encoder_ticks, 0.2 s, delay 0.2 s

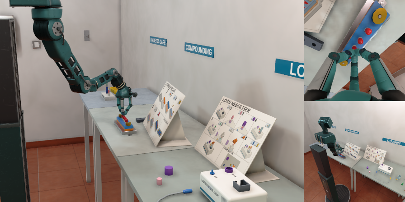R joints -45 28 72 -25 -69 -139, 476 328 95, 0 0 -100, -99 -11 0, 0, tips 0 -7 153, 7 4 154, -7 4 153. Torso joints 813. Base. Camera 89 -1678 655, 26 94 -23, 96 -27 0
1541,2371,2865,1759,1266,465,0,0,-7,153,7,4,154,-7,4,153,813,0,0,2048

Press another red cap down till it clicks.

1541,2371,2815,1750,1311,490,0,0,-4,151,0,1,150,-1,1,150,813,0,0,2048
